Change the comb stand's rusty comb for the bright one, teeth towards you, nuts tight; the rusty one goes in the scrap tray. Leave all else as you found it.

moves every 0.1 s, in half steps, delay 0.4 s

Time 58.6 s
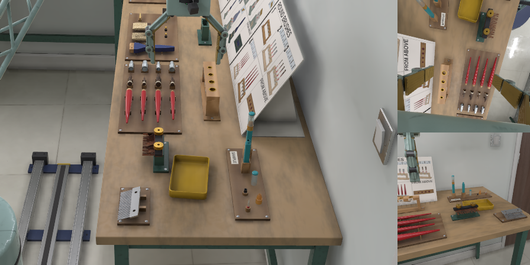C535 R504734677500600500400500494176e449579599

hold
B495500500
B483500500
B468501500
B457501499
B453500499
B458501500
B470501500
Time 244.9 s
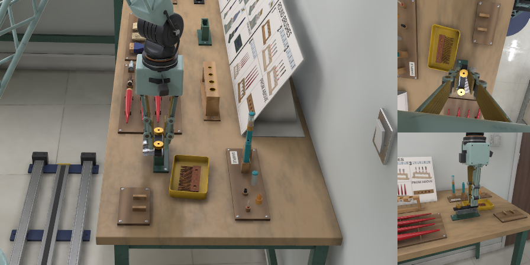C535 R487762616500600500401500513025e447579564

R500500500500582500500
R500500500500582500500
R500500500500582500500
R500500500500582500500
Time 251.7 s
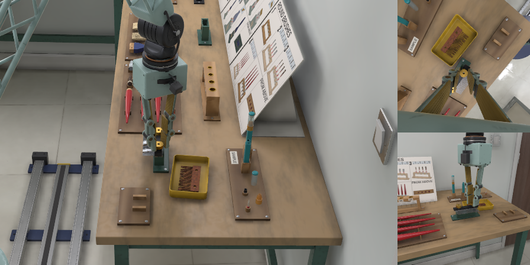C535 R487762616500600500406500467026e447580564

R500500500500582500500
R500500500500582500500
R500500500500582500500
R500500500500582500500
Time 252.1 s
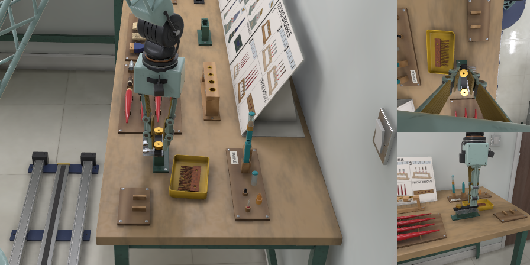C535 R487762616500600500404500528026e447580564

R500500500500584500500
R500500500500582500500
R500500500500582500500
R500500500500582500500
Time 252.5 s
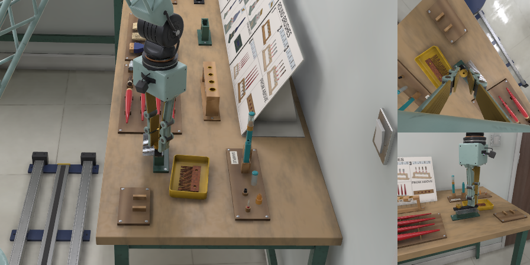C535 R487762616500600500438500579026e447580564

R500500500500582500500
R500500500500582500500
R500500500500582500500
R500500500500582500500
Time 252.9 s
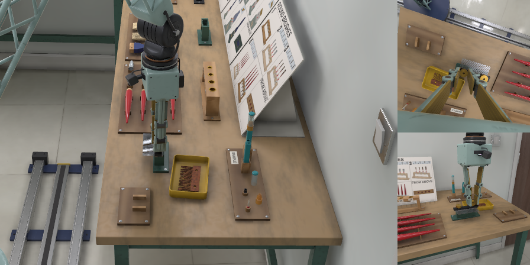C535 R487762616500600500496500600025e447580564

R500500500500582500500
R500500500500582500500
R500500500500582500500
R500500500500582500500
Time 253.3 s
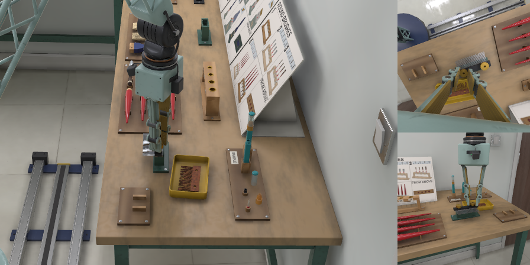C535 R487762616500600500555500584026e447580564

R501500501500582500500
R501500501500582500500
R501500501500582500500
R501500501500582500500
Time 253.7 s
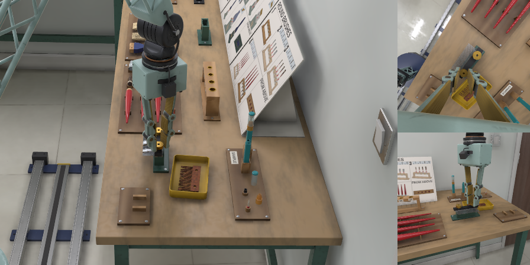C535 R487762616500600500593500536025e447580564

R501500501500572500500
R501500501500542500500
hold
hold
